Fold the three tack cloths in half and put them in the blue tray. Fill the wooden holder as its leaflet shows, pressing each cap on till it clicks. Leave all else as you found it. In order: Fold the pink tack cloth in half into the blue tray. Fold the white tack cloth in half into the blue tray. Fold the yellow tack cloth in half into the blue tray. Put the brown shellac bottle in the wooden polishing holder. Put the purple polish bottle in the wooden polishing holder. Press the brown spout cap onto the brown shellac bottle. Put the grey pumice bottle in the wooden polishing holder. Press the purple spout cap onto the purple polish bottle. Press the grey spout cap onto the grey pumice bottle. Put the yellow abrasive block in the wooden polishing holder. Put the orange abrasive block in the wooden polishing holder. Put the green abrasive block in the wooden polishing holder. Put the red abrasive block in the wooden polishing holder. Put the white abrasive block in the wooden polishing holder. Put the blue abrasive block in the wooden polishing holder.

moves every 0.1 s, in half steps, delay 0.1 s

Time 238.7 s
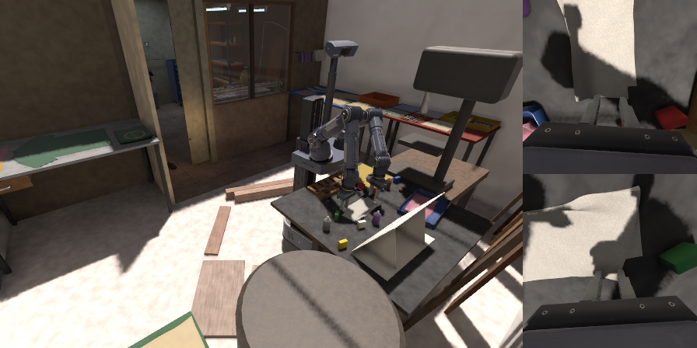C531 R619741554500600500420500440026e618612589 L667733573500600500455500589033e668630638

hold
R500504504500500500490
hold
R502504504
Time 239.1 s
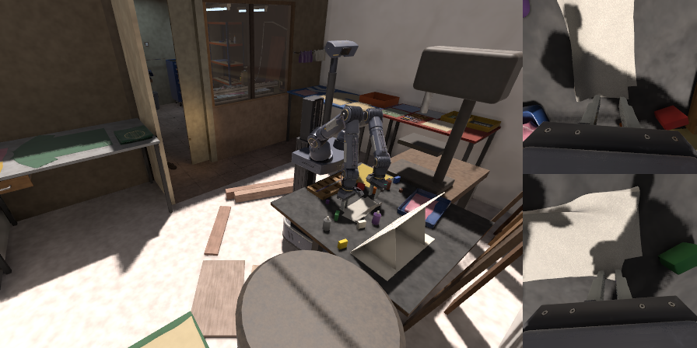C531 R619741554500600500420500440017e618612589 L667733573500600500455500589033e668630638

hold
R502504504500500500491
hold
R500504504
hold
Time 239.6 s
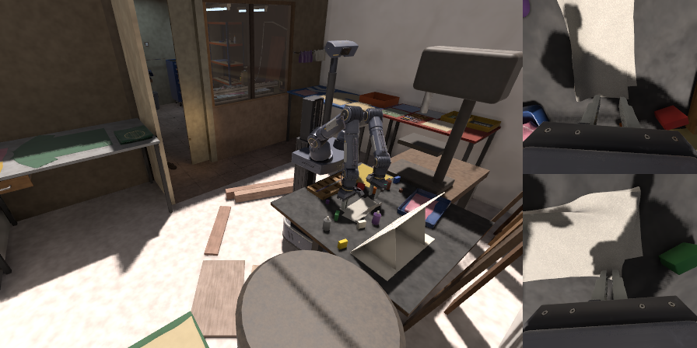C531 R619741554500600500420500439008e618612589 L667733573500600500455500589033e668630638

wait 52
R500496504500502502505 L500498502500500500505
R500488504500502502531 L500498500500500500510
R502486504
R506490506500502500539 L502498502498500500516
